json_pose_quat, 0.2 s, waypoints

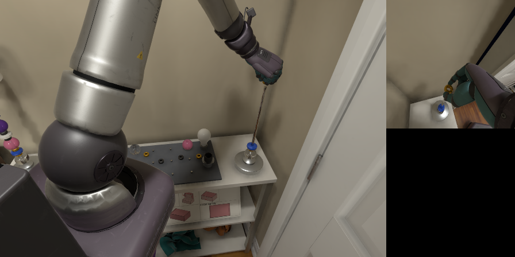R 600 -247 415, 42 -7 -90, -17 -99 0, 11, tips 16 29 124, 15 64 126, 7 45 65, -10 43 58, -22 41 53. Base. Camera -117 -219 765, 74 23 -64, 30 -95 0
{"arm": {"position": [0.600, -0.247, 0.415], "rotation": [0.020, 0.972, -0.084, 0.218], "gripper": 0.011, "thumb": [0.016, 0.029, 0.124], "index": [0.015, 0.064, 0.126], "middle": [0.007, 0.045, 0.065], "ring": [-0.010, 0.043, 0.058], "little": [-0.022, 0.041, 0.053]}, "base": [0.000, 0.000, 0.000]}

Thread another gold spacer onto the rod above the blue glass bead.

{"arm": {"position": [0.600, -0.246, 0.392], "rotation": [0.018, 0.973, -0.079, 0.216], "gripper": 0.000, "thumb": [0.017, 0.035, 0.123], "index": [0.016, 0.057, 0.124], "middle": [0.007, 0.045, 0.064]}, "base": [0.000, 0.000, 0.001]}
